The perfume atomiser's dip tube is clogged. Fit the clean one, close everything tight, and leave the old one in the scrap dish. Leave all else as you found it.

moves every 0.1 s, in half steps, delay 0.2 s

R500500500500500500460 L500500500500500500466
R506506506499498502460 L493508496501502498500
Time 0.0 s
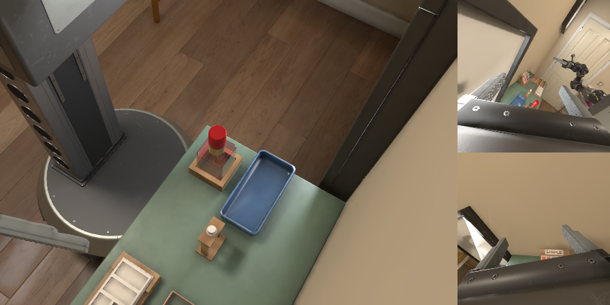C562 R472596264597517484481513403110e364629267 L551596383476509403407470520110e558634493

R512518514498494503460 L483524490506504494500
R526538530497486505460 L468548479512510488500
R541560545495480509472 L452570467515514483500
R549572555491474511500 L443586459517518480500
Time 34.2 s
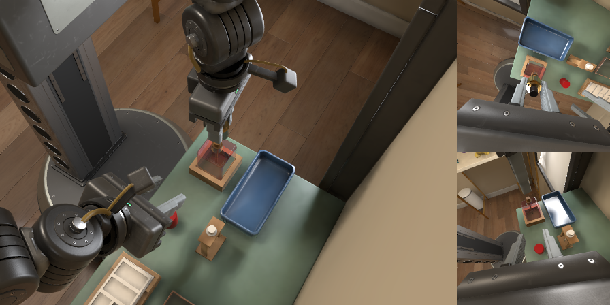C562 R486656320545566559579500439027e400626256 L504651344503600492455494411027e534563399

R555498575501500498500 L511494516482532491500
R555500572503500499500 L510494515482532491500
R542506558 L510492515482532494500
R532510545501502498500 L510492515482532494500
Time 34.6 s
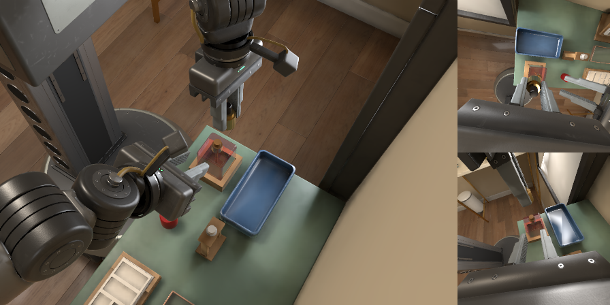C562 R496656332546565560579500439027e414630257 L506650347505598479437487423027e539562405

R523512532 L510494515481532493500
R518514525 L510494515481532493500
R511512516 L510492515484532492500
R507506511 L510492515484532492500
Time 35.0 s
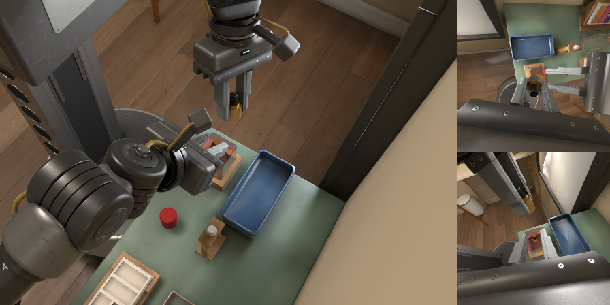C562 R502658342547565560579500439027e428635262 L509648350503593464419481445027e547563416

R504502505 L507492516481530493500
L507492516481532493500
L509492517481532493500e533522557
L509492517482532494500
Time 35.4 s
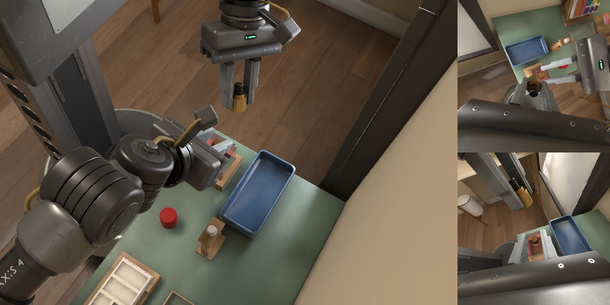C562 R504659343547564560579500439027e430636262 L510647353498588452408480467027e555566426

L506494517482532494500
L506494517481532493500
L509492517481532493500
L509492517482532491500
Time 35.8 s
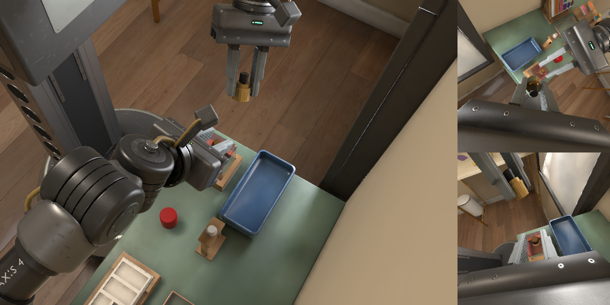C562 R504659343547564560579500439027e430636263 L512645357490581442402482492027e561573439

L506492517482532491500
L505492519481532493500
L505492519482532494500
L508492519482532494500
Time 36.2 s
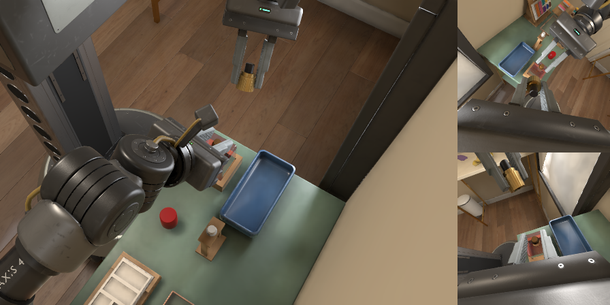C562 R504659343547564560579500439027e430636263 L513644360482575436402488514027e565580449

L506492517482532494500
L506492517482530494500
L503494514487522495500
L503496511490516497500
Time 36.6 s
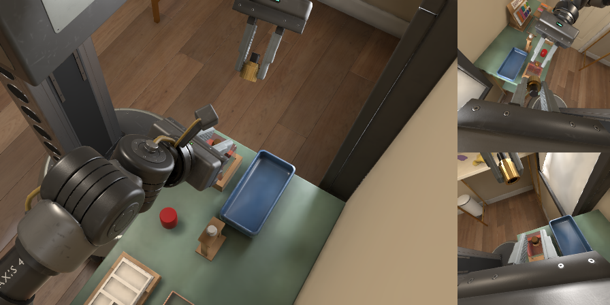C562 R504659343547564560579500439027e430636263 L515642364468566432408496539027e568591465

hold
hold
hold
hold
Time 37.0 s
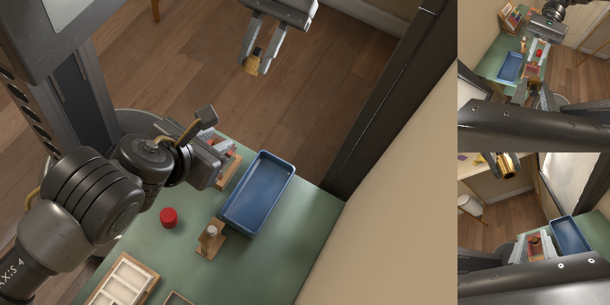C562 R504659343547564560579500439027e430636263 L515641366464564432411499546027e568593468

R500500500500498500473
hold
R500500500500500500500
hold
R500498500
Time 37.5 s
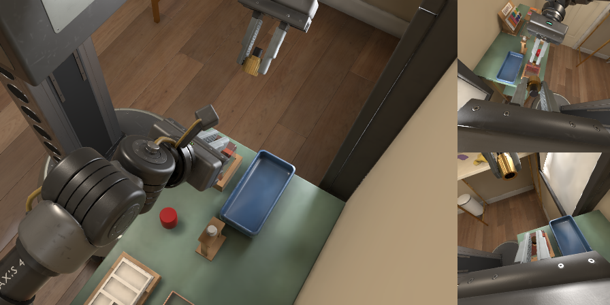C562 R504659343547564561579500439011e430636263 L515641366464564432411499546027e568593468

R500486500
R499472502
R499450502
R500432500
R501422498499500502500
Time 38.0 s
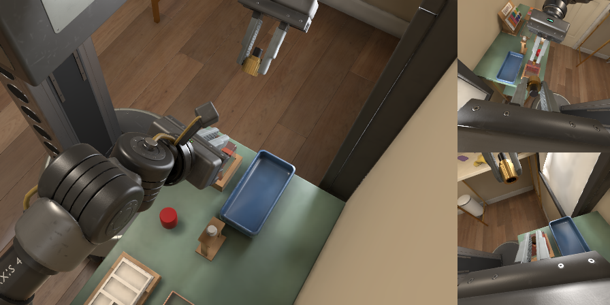C562 R504656343547564560579500439011e431634262 L515641365464564432411499546027e568593468

R505426499495498504500
R520456491485496510500e548414501
R535490484475494518500e559400510 Le499494502
R543508479469494521500e569396518
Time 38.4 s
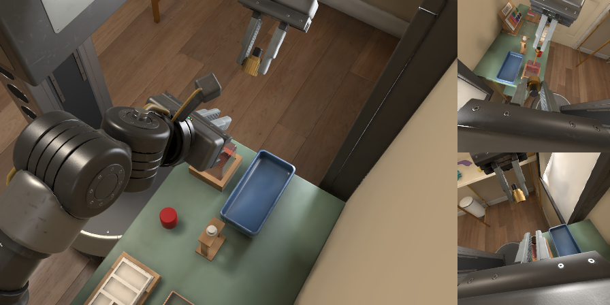C562 R504642343546566560579500439011e436623261 L515641365464564432411499546027e568593468

R544514477468494523500e567398528
R542514476466492522500e566400537
R540516475466492522500e566402549
R540524475466494522500e561408553
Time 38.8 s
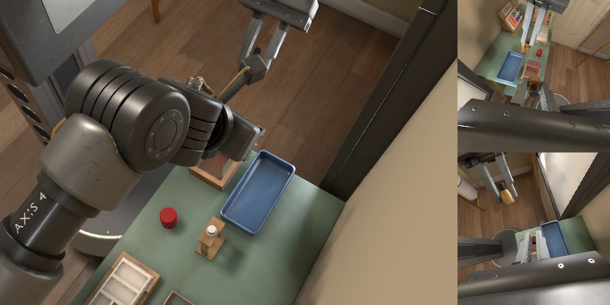C562 R513642338531584545583500444011e453597266 L515641366464564432411499546027e568592468

R540534475469494521500e563420563
R532554482475494515500e549450550
R522572487483496509500e535480535
R509568493e519496518
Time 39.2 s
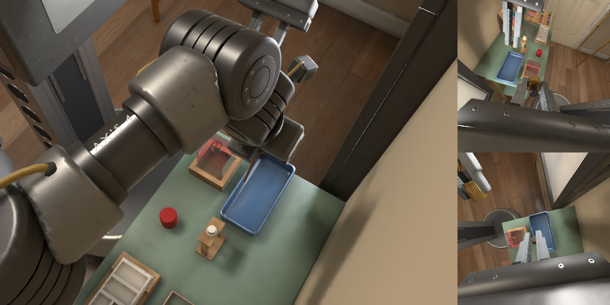C562 R521648334515595526586501448011e465582278 L515641366464564432411499546027e568592468

R501548498e507508504
R498522499
R497508501500500500500
hold
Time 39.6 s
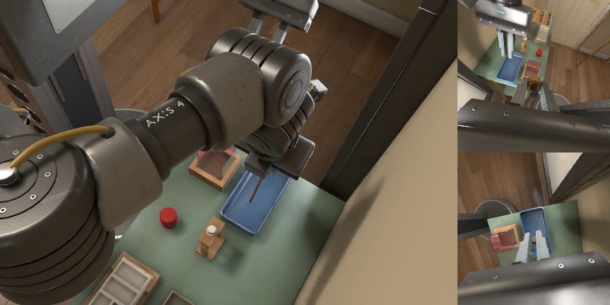C562 R523660332512597521586500449011e468582280 L515641365464564432411499546027e568592468

hold
hold
R500506500
R500514500
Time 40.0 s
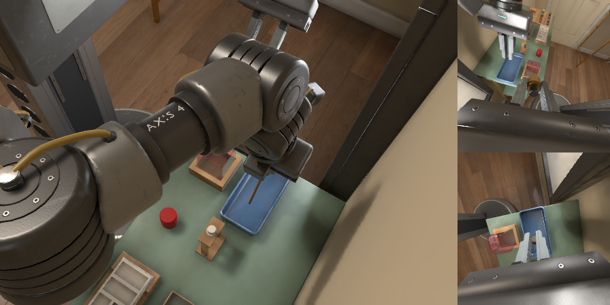C562 R523661332512597521586500449011e468582280 L515641366464564432411499546027e568592468

R500528500500502500500
R502536501
R505536508
R507530511
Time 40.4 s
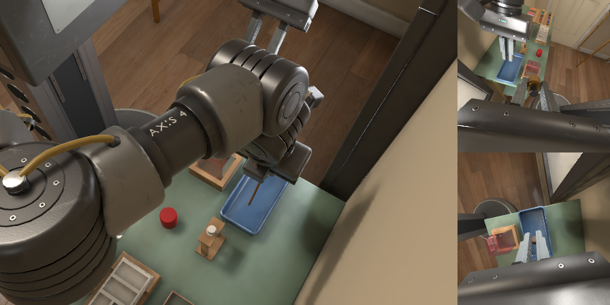C562 R523665332512597521586500449011e469586280 L515641366464564432411499546027e568592468

R509526517
R509526517
R510526515
R508528514
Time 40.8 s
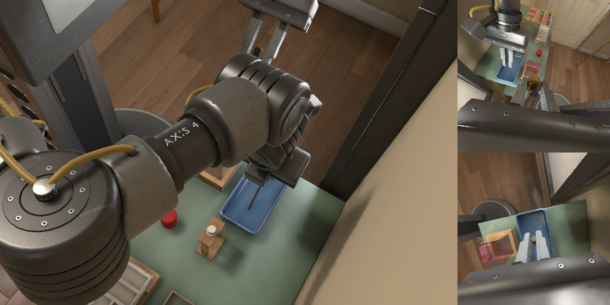C562 R525670335512597521586500449011e471589281 L515641366464564432411499546027e568592468

R507528511
R504528509
R503522507
R502514504
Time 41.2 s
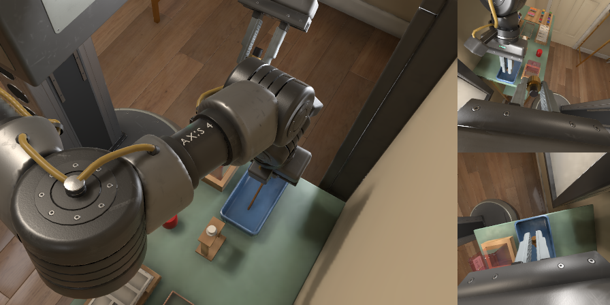C562 R527676338512597521586500449011e474593284 L515641366464564432411499546027e568592468

R502506501
R500502500500500500514
R500500500500500500510
R500500500
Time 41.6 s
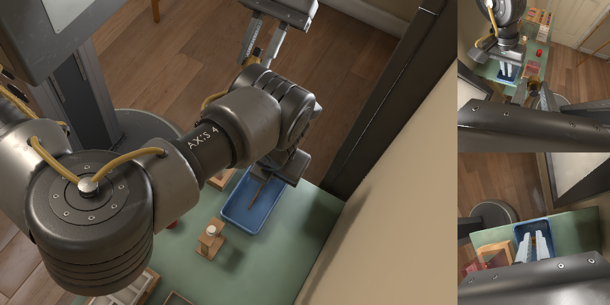C562 R527679338512597521586500449011e475595284 L515641366464564432411499546027e568592468

hold
R500496500
R500482500502502497500
R500464500504506493500
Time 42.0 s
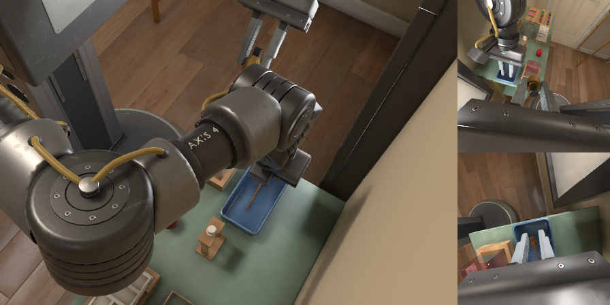C562 R527679338512597521586500449021e475595284 L515641366464564432411499546027e568592468

R496438495508514491500
R492418490513520487506
R481426477515524483500
R471448466515528479500
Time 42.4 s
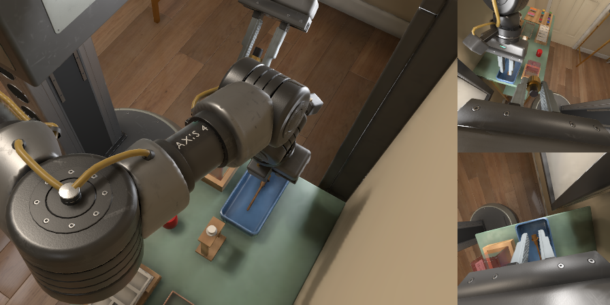C562 R527670338519595523582498443021e469590279 L515641366464564432411499546027e568592468

R465470458515528479500
R460484453517528480500
R457492451517528480500e395526442
R455496450517528480500
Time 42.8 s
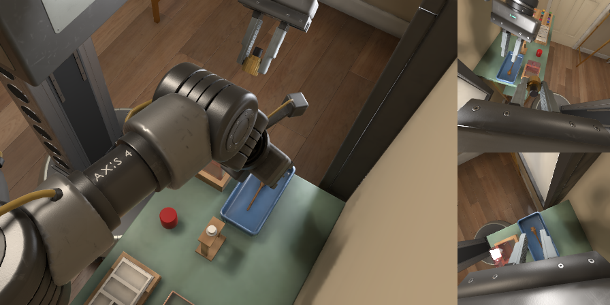C562 R521660331537589528569494428027e451592266 L515641366464564432411499546027e568592468

R455496450517526480500
R456496448517526480500
R455496447515528479500
R455496447515528479500
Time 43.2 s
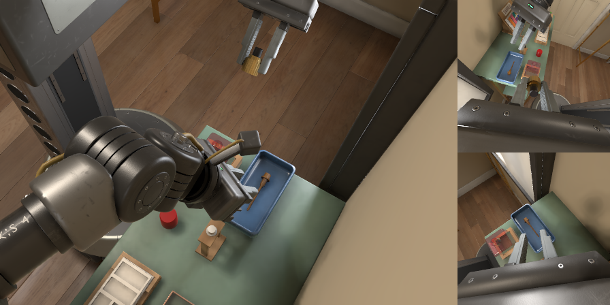C562 R513659322553580529554494416027e433597258 L515641366464564432411499546027e568592468

R456496448517526480500
R462502451516526481500
R480514467510518487500
R501526487504508493500
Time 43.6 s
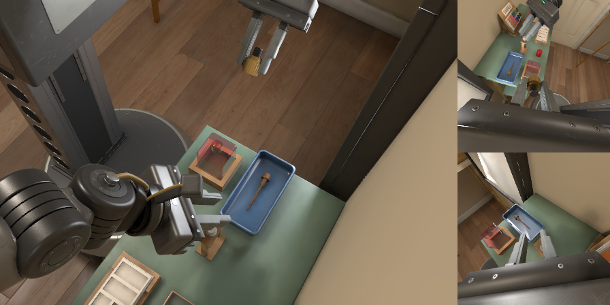C562 R503658309571566524533498406027e402607254 L515641366464564432411499546027e568592468

R512524500
R511516502
R504506500
hold
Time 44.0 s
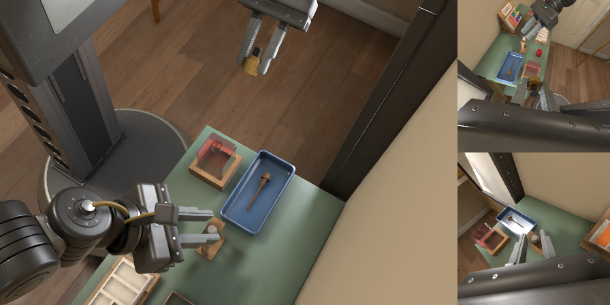C562 R502662306576562522528500404027e400611254 L515641365464564432411499546027e568592468

hold
hold
hold
R501502503500500500493
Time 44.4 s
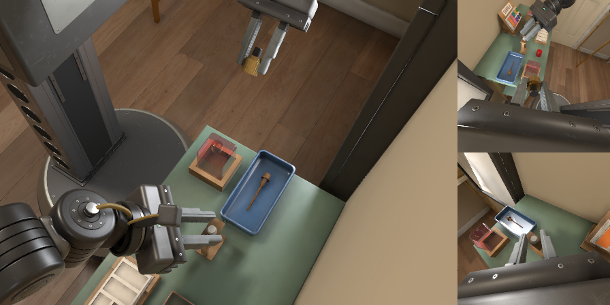C562 R502663306576562522528500404027e400612254 L515641365464564432411499546027e568592468

R500502504500500500473
R500502504
hold
hold
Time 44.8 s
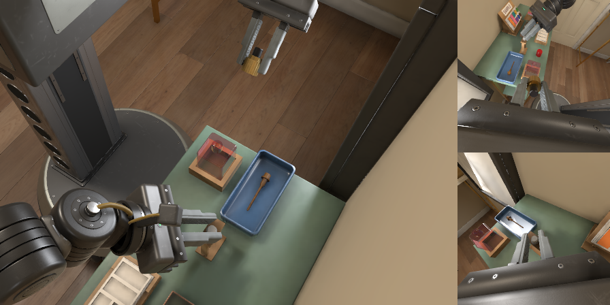C562 R503663307576562522528500404011e400612254 L515641365464564432411499546027e568592468

R499498502
R499490502
R499474502
R499452502e500466496
R501434503e505456496
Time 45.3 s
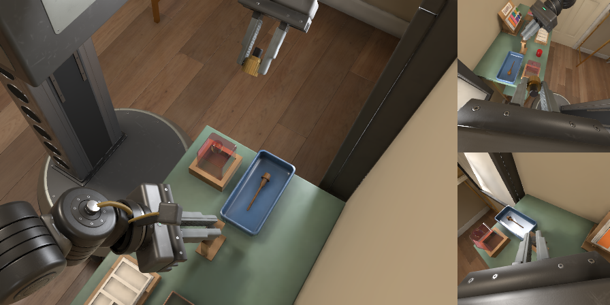C562 R503662307576562522528500404011e400611254 L515642365464564432411499546027e568592468

R502426501e505452499 Le500500500
R502426504
R503436523500490500500
R503448546500476500500
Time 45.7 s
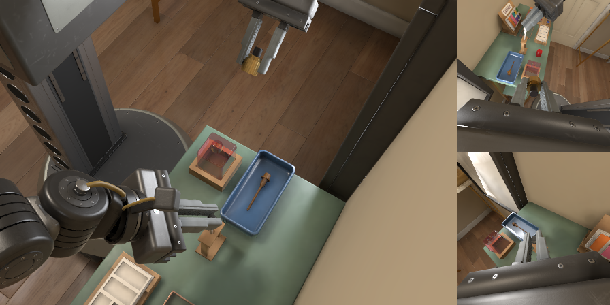C562 R503648307576562522528500404011e401601254 L515642366464564432411499546027e568592468

R503470565500468500500
R504486572500464500500
R504494575500462500500
R502494574502462501500
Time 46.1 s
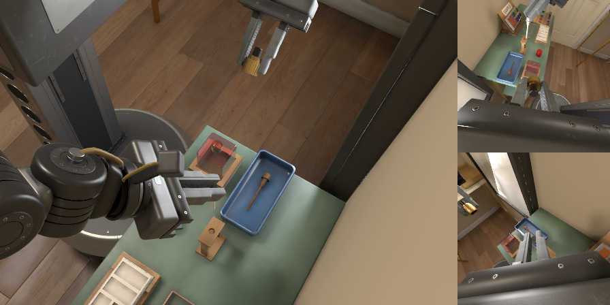C562 R503639317571562534543500410011e407598254 L515641366465564432411499546027e568592468

R501494575503462499500e547494503
R500494574501462498500
R500500570500464500500
R501504564500468500500
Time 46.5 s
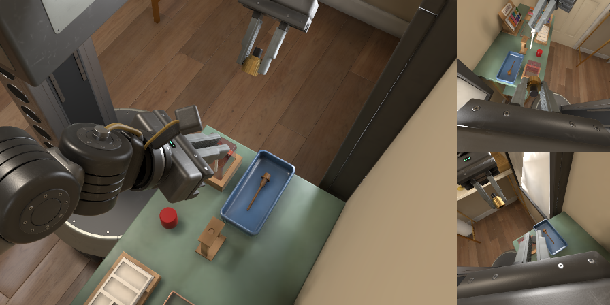C562 R504638333559561552566500425011e418596255 L515641365464564432411499546027e568592468

R501510540500480500500
R500514516
R497510501
hold
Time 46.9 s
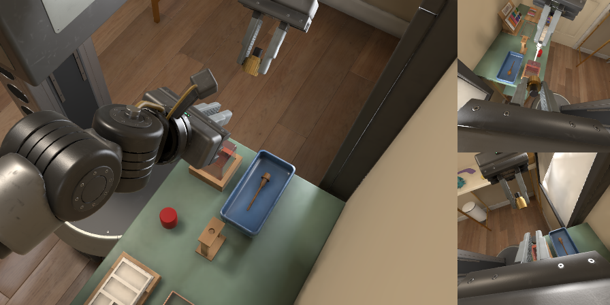C562 R504640343548562562579500439011e426598256 L515642366464564432411499546027e568592468

hold
hold
R502506501
R500514500500498500500
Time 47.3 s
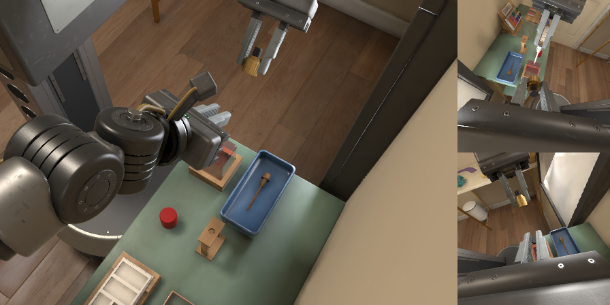C562 R504640343548562562579500439011e426598256 L515641365464564432411499546027e568592468

R498530499
R499546497
R501560498
R500566500
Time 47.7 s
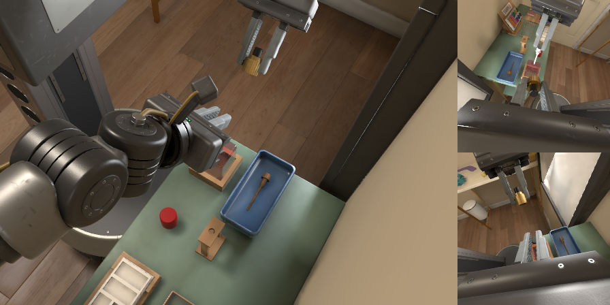C562 R503645343548562563580500439011e426602256 L515641366464564432411499546027e568592468

R499556502
R500538500
R500522500e500506500
R500514500e500502500
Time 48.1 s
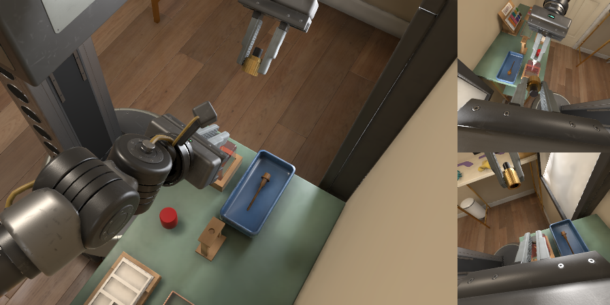C562 R504657343548562563580500439011e426610256 L515641365464564432411499546027e568592468

R500506500
hold
hold
hold
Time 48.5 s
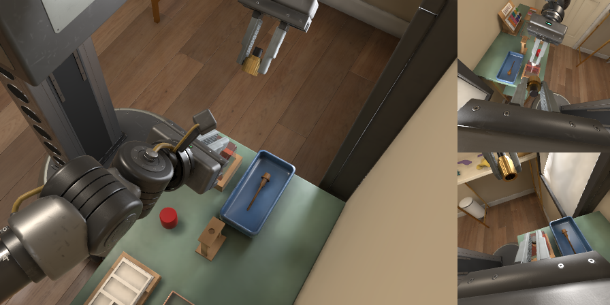C562 R504659343548562563579500439011e426611256 L515641366464564432411499546027e568592468

R500500500500500500516
hold
hold
hold
hold
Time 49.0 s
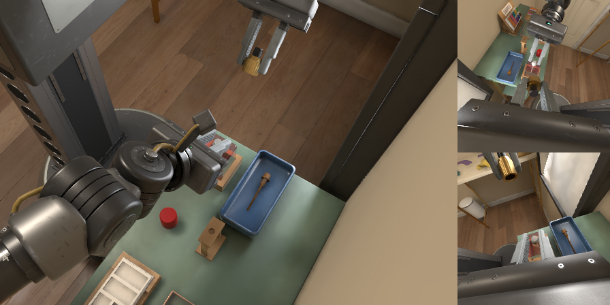C562 R504659343548562563579500439027e426611256 L515641366464564432411499546027e568592468

hold
R497498498 L499500497501498498500
R490492489 L497500493505494499500
R479486473500502500524 L492500486514488499500
R465484453499506502500 L490502478523482497500
R449494437496514502500 L487502471527478498500
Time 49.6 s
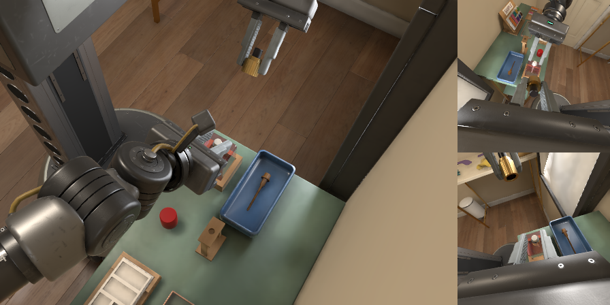C562 R503658342548562563579500439027e422610255 L515642365467566433410498543027e568589464

R441510423495522504500 L485502470530476497500
R438526421495526504500 L486502473530476497500
R440538422494528506500 L488500474528474496500
R453558439495524504500 L488500474528474496500
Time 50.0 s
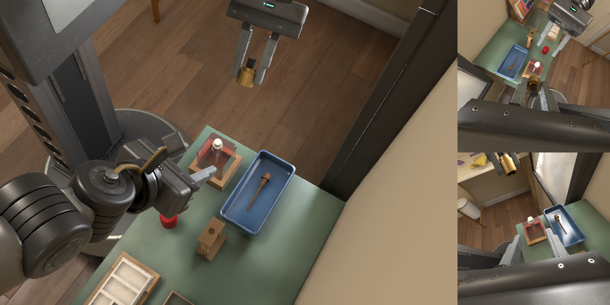C562 R492658328554564555572500430051e401609254 L512642359477579443404492528027e564576446

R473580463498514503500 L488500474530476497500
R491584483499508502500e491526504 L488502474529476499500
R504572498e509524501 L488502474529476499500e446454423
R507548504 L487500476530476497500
